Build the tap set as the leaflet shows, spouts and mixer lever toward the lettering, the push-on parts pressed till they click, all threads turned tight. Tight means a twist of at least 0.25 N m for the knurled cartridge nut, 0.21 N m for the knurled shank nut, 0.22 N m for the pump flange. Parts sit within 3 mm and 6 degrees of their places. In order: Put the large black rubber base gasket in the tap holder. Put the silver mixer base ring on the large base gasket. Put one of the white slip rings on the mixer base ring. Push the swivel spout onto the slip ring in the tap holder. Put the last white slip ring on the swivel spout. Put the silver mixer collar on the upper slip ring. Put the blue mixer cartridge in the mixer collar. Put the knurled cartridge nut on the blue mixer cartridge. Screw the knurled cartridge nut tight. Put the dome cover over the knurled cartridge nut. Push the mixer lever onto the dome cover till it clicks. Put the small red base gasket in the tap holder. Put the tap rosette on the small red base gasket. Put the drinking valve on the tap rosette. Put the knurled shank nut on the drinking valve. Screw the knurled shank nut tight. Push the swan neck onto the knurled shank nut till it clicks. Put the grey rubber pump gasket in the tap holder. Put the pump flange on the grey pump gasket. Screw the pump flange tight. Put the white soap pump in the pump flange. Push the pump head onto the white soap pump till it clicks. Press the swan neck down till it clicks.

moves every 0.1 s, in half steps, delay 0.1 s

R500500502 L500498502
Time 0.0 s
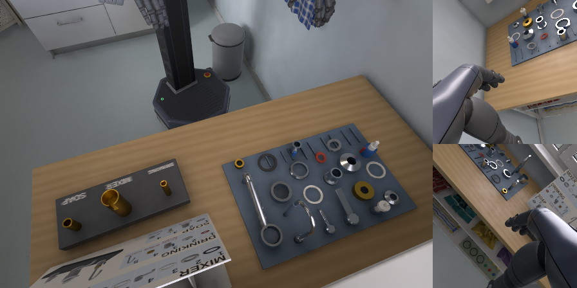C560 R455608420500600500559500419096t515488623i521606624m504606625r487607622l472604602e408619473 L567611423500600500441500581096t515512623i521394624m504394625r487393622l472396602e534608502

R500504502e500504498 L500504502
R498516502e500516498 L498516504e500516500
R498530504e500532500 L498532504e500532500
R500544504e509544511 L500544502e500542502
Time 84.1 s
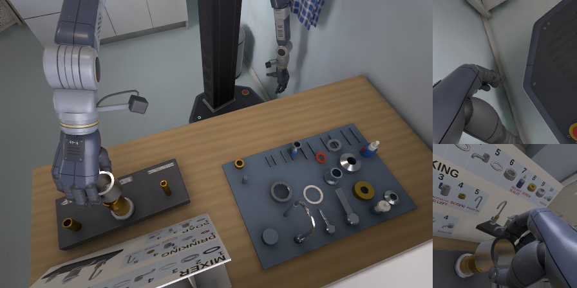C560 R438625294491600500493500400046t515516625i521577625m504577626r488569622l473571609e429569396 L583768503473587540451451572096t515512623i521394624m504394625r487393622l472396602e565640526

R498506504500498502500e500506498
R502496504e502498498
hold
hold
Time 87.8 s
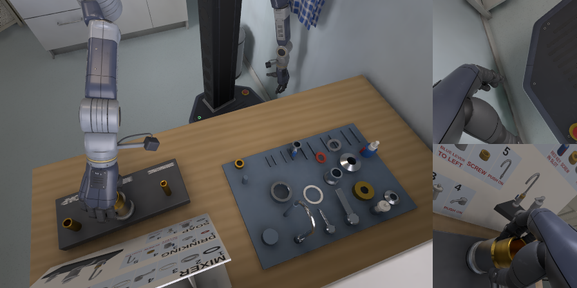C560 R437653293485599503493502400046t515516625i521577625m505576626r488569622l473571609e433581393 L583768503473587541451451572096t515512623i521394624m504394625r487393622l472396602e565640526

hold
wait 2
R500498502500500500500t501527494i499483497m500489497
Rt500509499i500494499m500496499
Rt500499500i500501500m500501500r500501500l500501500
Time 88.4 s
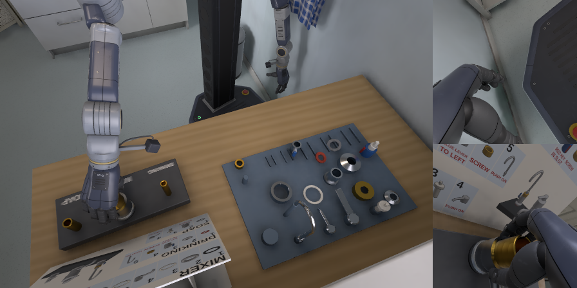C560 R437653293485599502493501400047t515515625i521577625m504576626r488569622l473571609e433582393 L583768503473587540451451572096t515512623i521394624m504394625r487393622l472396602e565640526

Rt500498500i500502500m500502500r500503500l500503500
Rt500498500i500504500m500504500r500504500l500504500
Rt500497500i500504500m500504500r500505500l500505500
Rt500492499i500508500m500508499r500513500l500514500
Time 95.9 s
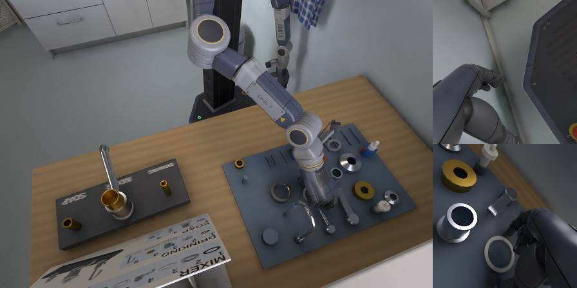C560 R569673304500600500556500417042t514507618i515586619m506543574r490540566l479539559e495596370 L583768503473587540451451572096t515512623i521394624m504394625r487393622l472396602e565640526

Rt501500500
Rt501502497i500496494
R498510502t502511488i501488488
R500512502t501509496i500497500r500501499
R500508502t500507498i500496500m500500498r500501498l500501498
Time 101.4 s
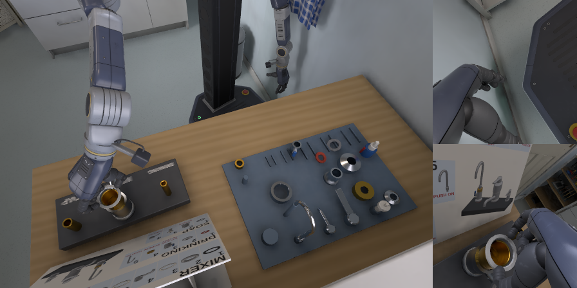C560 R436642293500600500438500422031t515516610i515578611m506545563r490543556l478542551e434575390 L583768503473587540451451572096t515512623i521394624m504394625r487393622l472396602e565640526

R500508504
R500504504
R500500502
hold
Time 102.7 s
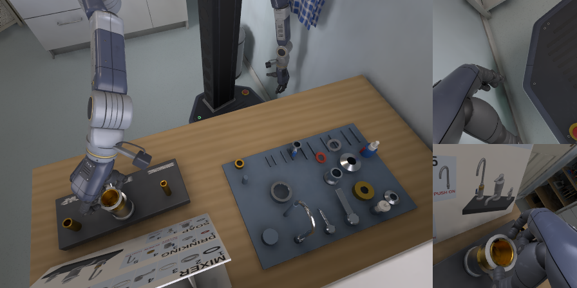C560 R436643293500600500438500422031t515516610i515578611m506545563r490543556l478542551e435575390 L583768503473587541451451572096t515512623i521394624m504394625r487393622l472396602e565640526

R500512504
R500524504
R500518504
R502504502
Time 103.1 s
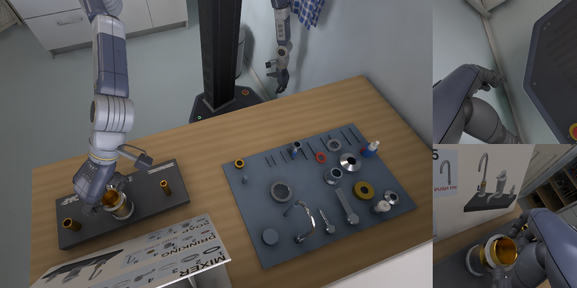C560 R436647293500600500438500422031t515516610i515578611m506545563r490543556l478542551e435577390 L583768503473587541451451572096t515512623i521394624m504394625r487393622l472396602e565640526

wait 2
Rt500506499i501495499
Rt500502500i500498500
Rt500499501i500501501
Rt499499503i500502504
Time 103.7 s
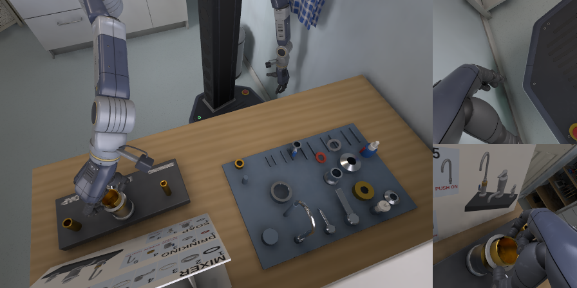C560 R436647293500600500438500422031t515516610i515578611m506545563r490543556l478542551e435577389 L583768503473587541451451572096t515512623i521394624m504394625r487393622l472396602e565640526

Rt499497505i500503505
Rt500496505i500505506m500499505r500499504l500500502
Rt501496504i500505504m500499506l500499503
Rt501496503m500500506r500497504l501497504
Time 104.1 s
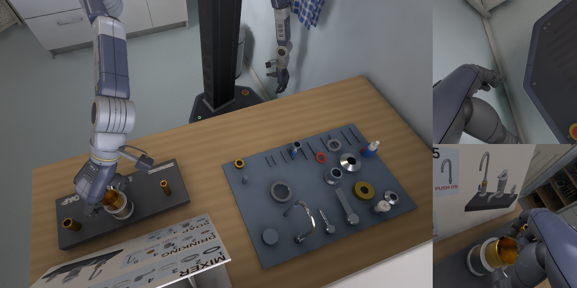C560 R436647293500600500438500422037t515512616i515583617m506545565r490542558l478542552e435577389 L583768503473587540451451572096t515512623i521394624m504394625r487393622l472396602e565640526

Rt500497502m500500506r500499505l501498505
Rm500499505r500499505l500500503
R500494504t500499500m500499504r500501503l500500503
R500478504r500500502
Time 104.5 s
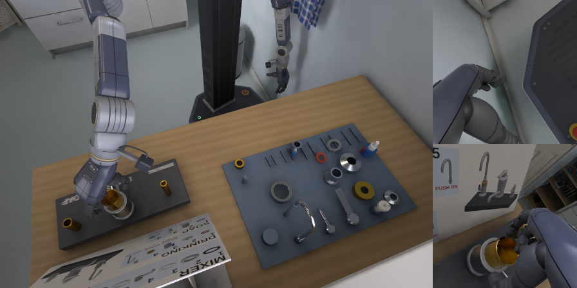C560 R436647293500600500438500422041t515509618i515585619m506544573r490540564l478540557e435577390 L583768503473587540451451572096t515512623i521394624m504394625r487393622l472396602e565640526

R500462502i500501500
R500456502r500500501l501500501
R500462502
R500478504l500500501
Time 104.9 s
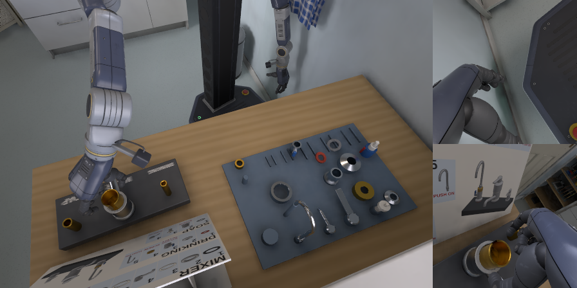C560 R436639293500600500438500422042t515508618i515586619m506544574r490540566l479539559e434573390 L583768503473587540451451572096t515512623i521394624m504394625r487393622l472396602e565640526

hold
R500496502
hold
hold
Rt500497501i500503502m500500504
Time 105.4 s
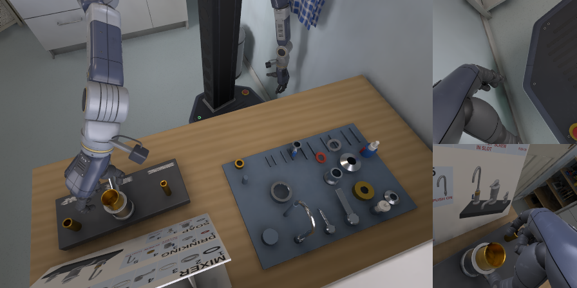C560 R436638293500600500438500422042t515508618i515586619m506544574r490541566l478539560e434573390 L583768503473587540451451572096t515512623i521394624m504394625r487393622l472396602e565640526

Rt501493504i503509505m499502521
Rt500486506i505515506m499523542
Rt498484504i507512504m500555544
Rt498488501i506509500m501553527
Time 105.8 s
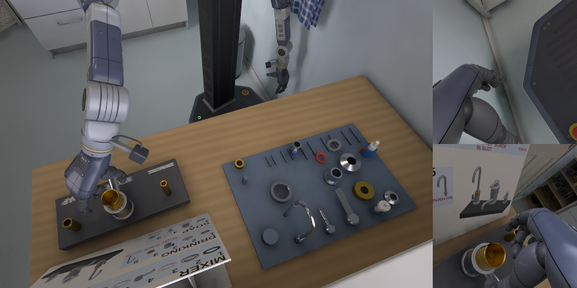C560 R436638293500600500438500422075t515494624i520602625m505566618r490541566l478539560e434573390 L583768503473587540451451572096t515512623i521394624m504394625r487393622l472396602e565640526

Rt500494499m501536508
Rm501517500
hold
hold
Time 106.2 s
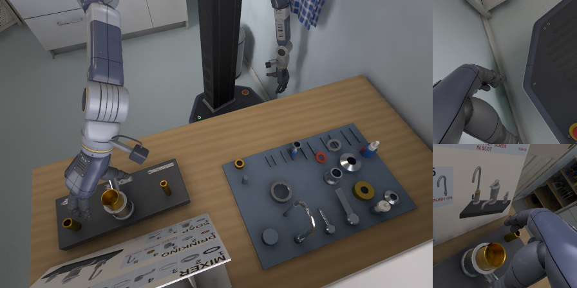C560 R436638293500600500438500422096t515488623i524606624m506605625r490541566l478539560e434573390 L583768503473587540451451572096t515512623i521394624m504394625r487393622l472396602e565640526

hold
R500470502t500510501i500487501m500491500e502478500
R502440504i500485501m500488500
R517424506t500509501i500492501m500488500
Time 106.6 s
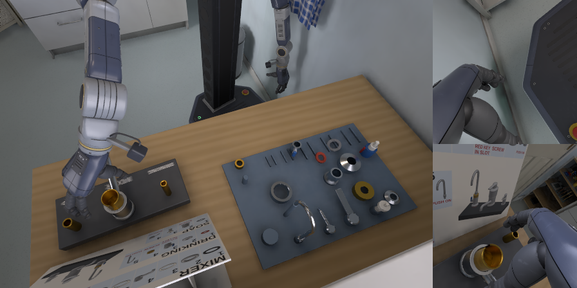C560 R436632293500600500438500422086t515496624i524594625m506598625r490541566l478539560e434569391 L583768503473587541451451572096t515512623i521394624m504394625r487393622l472396602e565640526

R537424509500498498500t500507500i500496500m500495500
R573448511500496500500t500503500i500499500m500499500e513468489
R606478514500494500500t500509501i500495500m500497500l501500499e522474480
R622494515502492500500t500502500i500499500l501500500e528486475
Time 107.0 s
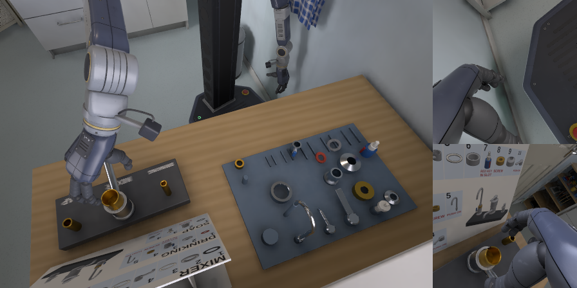C560 R455621295500600500441500420072t515504625i524590625m506592625r490541566l479539559e436562389 L583768503473587540451451572096t515512623i521394624m504394625r487393622l472396602e565641526

R622496517502492500500e533494469
R622496519500494500500e539494466
R622496519500494500500e545490466
R622496517500492500500e551496463
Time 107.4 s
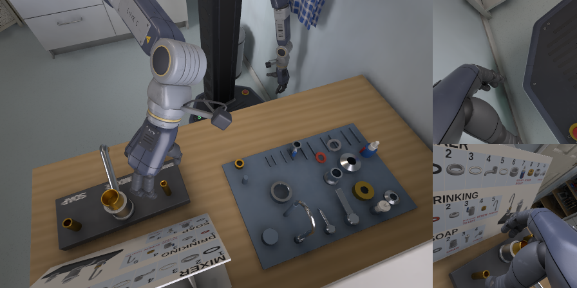C560 R479620298500600500444500417072t515503624i524590625m506591625r490541566l479539559e444560382 L583768503473587540451451572096t515512623i521394624m504394625r487393622l472396602e565641526

R624496516500492500500e561496460
R624498516500494500500e563498464
R622496517500494500500e571502463
R622496517500492500500e575504467
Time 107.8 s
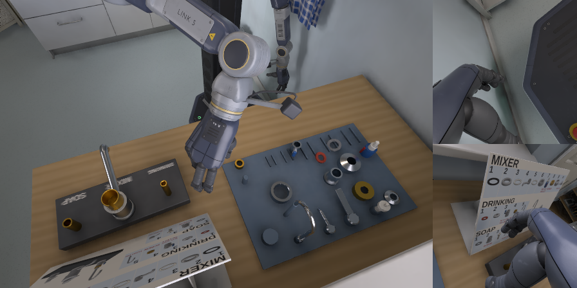C560 R507620301500600500449500414072t515503624i524590625m506591625r490541566l479539560e459560373 L583768503473587541451451572096t515512623i521394624m504394625r487393622l472396602e565640526

R622496519500492498500e582500470
R622496519500492498500
R618500517500494500500
R604522514500494500500
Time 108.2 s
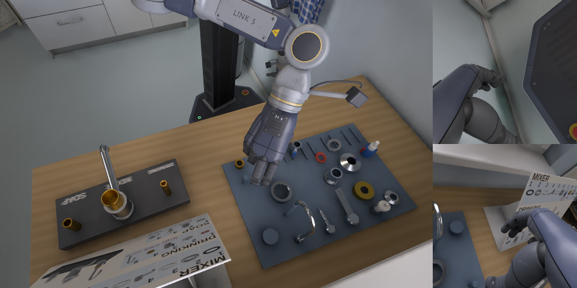C560 R534620304500600500454500411072t515503624i524590625m506591625r490541566l479539560e478561367 L583768503473587540451451572096t515512623i521394624m504394625r487393622l472396602e565641526

R584544512500494500500e570524491
R547566508e548534493
R515578505e522544496
R498584502e510544499
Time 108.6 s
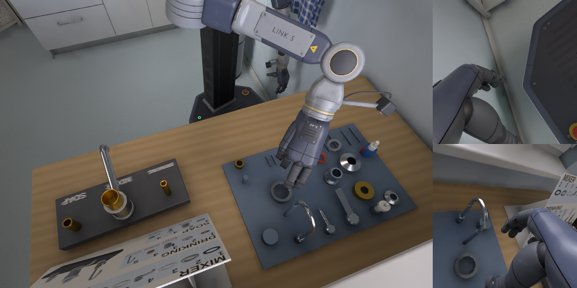C560 R546636305500600500456500410072t515503624i524590625m506591625r490541566l479539560e488568366 L583769503473587540451451572096t515512623i521394624m504394625r487393622l472396602e565640526

R496586502e512544499
R500586502e510546503
R500582502e516546502
R500570502
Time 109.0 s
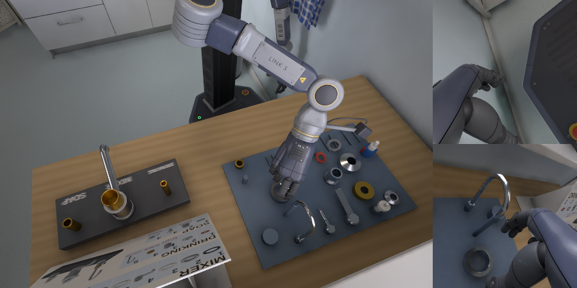C560 R546653305500600500456500410072t515503624i524590625m506591625r490541566l479539560e491578366 L583768503473587540451451572096t515512623i521394624m504394625r487393622l472396602e564641526

R498554502
R498528504
hold
R500498502
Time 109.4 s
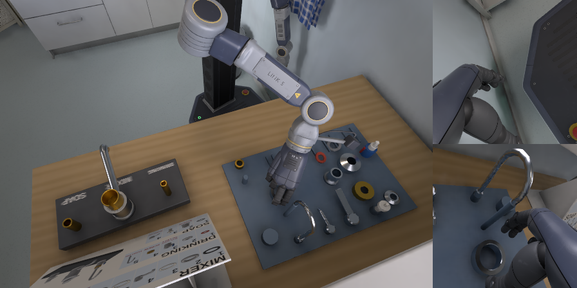C560 R546661306500600500456500410072t515503624i524590625m506591625r490541566l479539560e492583366 L583768503473587540451451572096t515512623i521394624m504394625r487393622l472396602e564641526

hold
R500502502500498500500
R500516502500490500500
R502530502500482500500
R500538502
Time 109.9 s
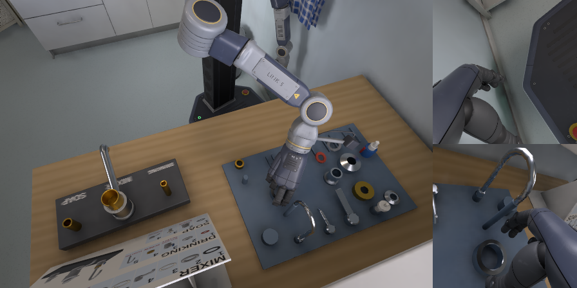C560 R546663305500600500461500408072t515503624i524590625m506591625r490541566l479539560e491585367 L583768503473587540451451572096t515512623i521394624m504394625r487393622l472396602e564641526

R498538502500496500500
R500522502
hold
R500498502
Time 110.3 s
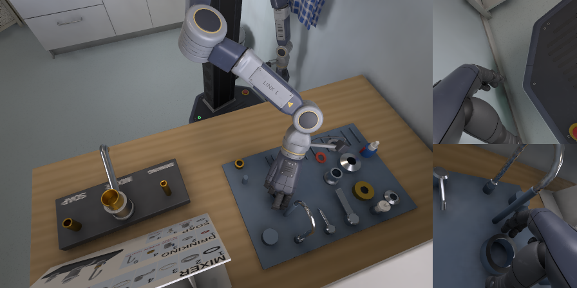C560 R546670305500600500464500407072t515503624i524590625m506591625r490541566l479539560e492588367 L583768503473587540451451572096t515512623i521394624m504394625r487393622l472396602e564641526

Re504494500
hold
hold
hold
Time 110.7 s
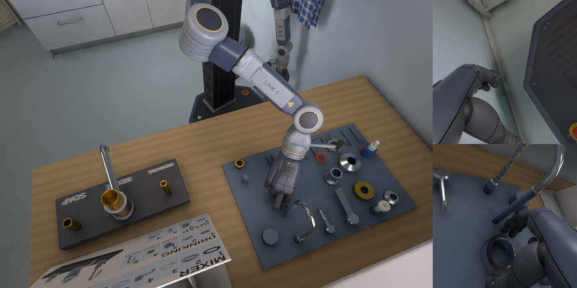C560 R546670305500600500464500407072t515503624i524590625m506591625r490541566l479539560e493587367 L583768503473587540451451572096t515512623i521394624m504394625r487393622l472396602e565641526

hold
hold
R498498500
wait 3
R498500504t500506500i500495500m500495500
hold
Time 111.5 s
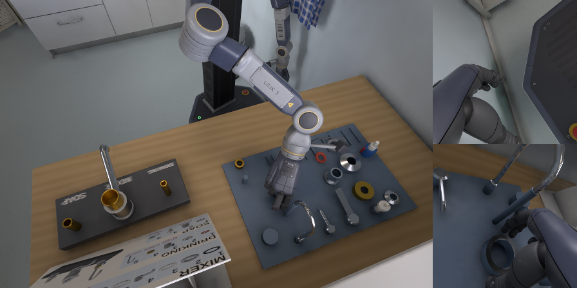C560 R546670305500600500464500407070t515504624i524589625m506589625r490541566l479539560e493587367 L583768503473587540451451572096t515512623i521394624m504394625r487393622l472396602e565641526

R498498504t500506500i500495500m500495500
Rt500505500i500495500m500495500
Rt500505500i500495500m500495500
Rt500504500i500495500m500495500
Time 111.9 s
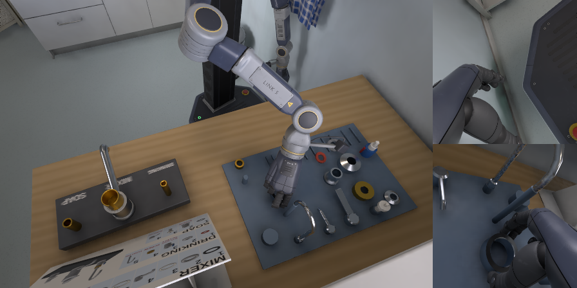C560 R546670306500600500464500407056t515511624i524582625m506582625r490541566l479539560e492587367 L583768503473587540451451572096t515512623i521394624m504394625r487393622l472396602e565641526

Rt500500501i500499500m500499500
Rt500512499i499495500m500495499r500500499l500500499
Rt501525496i499490499m500490498r500500497l500500497
Rt502534493i499485498m500485497
Rt503531493i499484498m500485496r500500497l501500497
Rt503532492i498482497m500482495r500500497l501501498
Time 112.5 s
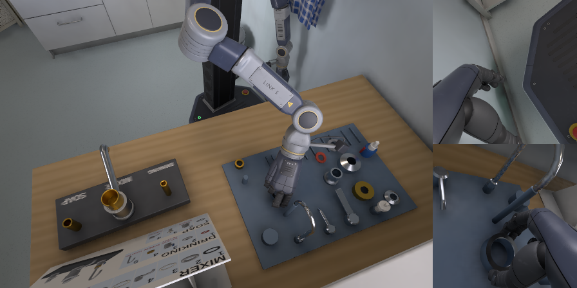C560 R546670306500600500464500407053t515514624i524581625m506582625r490540563l479539557e492587367 L583768503473587540451451572096t515512623i521394624m504394625r487393622l472396602e565641526

R500494502m500482496l501501498
R498470502r500500497l500500498
R492444501500502500500
R472428497500506500500m499483496r499500497l500500498e469458493
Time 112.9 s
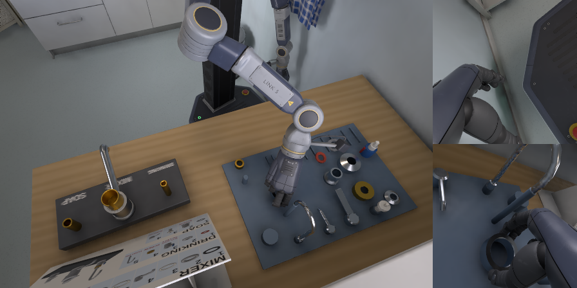C560 R545664305500600500464500407052t515514624i524581625m506581625r491540559l479540554e490584367 L583768503473587540451451572096t515512623i521394624m504394625r487393622l472396602e565641526

R447424495500512500500e449454497
R417438492500518500500e438462500
R397456490500522500500r500501499l500501499e428472507
R388464486500524500500e431474511
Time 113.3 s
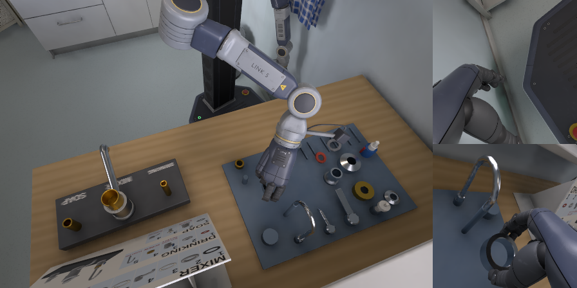C560 R528651304500600500452500412052t515514624i524581625m505581625r490540558l479540552e476576367 L583768503473587540451451572096t515512623i521394624m504394625r487393622l472396602e565641526

R386464487500526500500
R386466489500526500500r500501499l500501499
R388464488500524500500e440478522
R386464489500524500500e446478521
